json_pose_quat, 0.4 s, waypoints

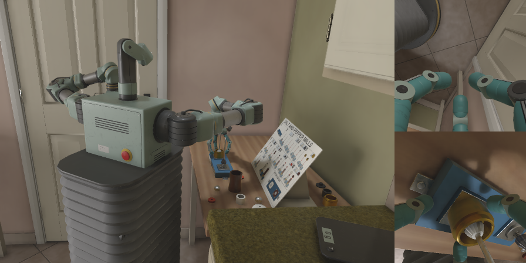R 483 -182 52, -27 -20 -94, -76 -56 33, 68, tips 0 -42 146, 36 21 146, -36 21 147. L 300 328 185, 0 0 -100, 1 100 0, 23, tips 0 20 147, 17 -10 147, -17 -10 147. Base. Camera -746 -648 605, 85 41 -33, 44 -89 4
{"right": {"position": [0.483, -0.182, 0.052], "rotation": [0.153, 0.880, -0.444, -0.074], "gripper": 0.068, "thumb": [0.000, -0.042, 0.146], "index": [0.036, 0.021, 0.146], "middle": [-0.036, 0.021, 0.147]}, "left": {"position": [0.300, 0.328, 0.185], "rotation": [0.000, -0.003, -1.000, 0.001], "gripper": 0.023, "thumb": [0.000, 0.020, 0.147], "index": [0.017, -0.010, 0.147], "middle": [-0.017, -0.010, 0.147]}, "base": [0.000, 0.000, 0.000]}

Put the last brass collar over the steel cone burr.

{"right": {"position": [0.482, -0.186, 0.209], "rotation": [0.148, 0.868, -0.466, -0.083], "gripper": 0.067, "thumb": [0.000, -0.041, 0.146], "middle": [-0.036, 0.021, 0.146]}, "left": {"position": [0.300, 0.327, 0.185], "gripper": 0.024, "thumb": [0.000, 0.020, 0.146], "index": [0.018, -0.010, 0.147]}}
